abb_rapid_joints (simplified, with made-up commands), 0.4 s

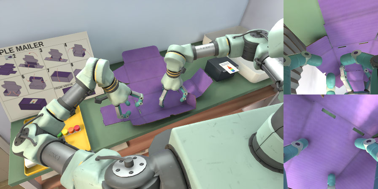R joints 90 19 -103 96 -118 92 45, 486 -51 16, 0 0 -100, -100 -8 0, 100, tips 0 -57 146, 51 30 145, -49 31 145. L joints 56 45 -49 117 -126 111 48, 421 143 73, -5 -45 -89, 93 30 -21, 37, tips 0 28 132, 22 -13 130, -22 -13 130. Torso joints 316. Base. Camera -54 230 665, 67 -18 -73, -26 -97 0
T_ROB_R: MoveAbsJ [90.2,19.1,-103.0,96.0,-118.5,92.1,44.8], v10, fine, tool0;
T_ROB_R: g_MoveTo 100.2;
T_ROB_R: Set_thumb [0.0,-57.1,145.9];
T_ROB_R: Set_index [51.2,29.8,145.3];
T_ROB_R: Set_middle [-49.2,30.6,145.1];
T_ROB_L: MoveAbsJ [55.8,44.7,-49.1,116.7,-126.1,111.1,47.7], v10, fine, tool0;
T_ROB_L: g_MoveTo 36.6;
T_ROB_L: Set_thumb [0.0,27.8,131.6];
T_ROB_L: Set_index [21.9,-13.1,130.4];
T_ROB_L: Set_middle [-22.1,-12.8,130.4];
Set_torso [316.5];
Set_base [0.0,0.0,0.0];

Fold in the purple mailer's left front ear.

T_ROB_R: MoveAbsJ [88.8,19.1,-103.7,95.6,-119.5,90.8,45.2], v20, fine, tool0;
T_ROB_R: g_MoveTo 85.3;
T_ROB_R: Set_thumb [0.0,-56.2,146.2];
T_ROB_R: Set_index [47.0,26.7,146.9];
T_ROB_R: Set_middle [-46.4,27.1,146.3];
T_ROB_L: MoveAbsJ [40.2,49.4,-41.0,117.9,-121.4,99.6,48.3], v200, fine, tool0;
T_ROB_L: g_MoveTo 44.4;
T_ROB_L: Set_thumb [0.0,30.8,132.6];
T_ROB_L: Set_index [25.9,-15.1,132.4];
T_ROB_L: Set_middle [-26.1,-14.8,132.4];
